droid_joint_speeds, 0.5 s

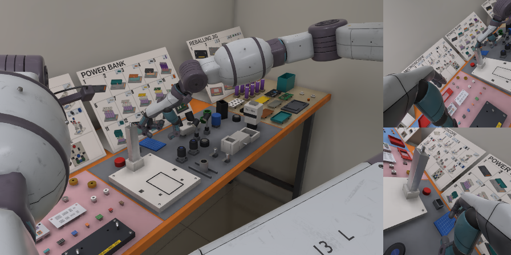R joints 109 30 -95 81 64 -44 28, 883 -27 39, 1 -1 -100, 84 54 0, 33, tips 23 21 138, 23 95 140, 9 54 93. L joints 98 75 -65 107 79 -60 12, 725 419 224, 0 0 -100, -94 34 0, 119, tips 22 14 152, 30 -130 154, 6 -130 154. Torso joints 405. Base. Camera 129 645 608, 59 -66 -47, -75 -66 -2

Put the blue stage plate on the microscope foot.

[-0.10, -0.11, 0.23, -0.43, 1.11, -0.18, -1.97, 0.72, 0.000, 0.000, 0.000, 0.000, 0.000, 0.000, 0.000, 0.000, 0.000, 0.00, 0.00, 0.00, 0.00, 0.00, 0.00, 0.00, 0.00, 0.000, 0.000, 0.000, 0.000, 0.000, 0.000, 0.000, 0.000, 0.000, 0.002, 0.000, 0.000, 0.000]
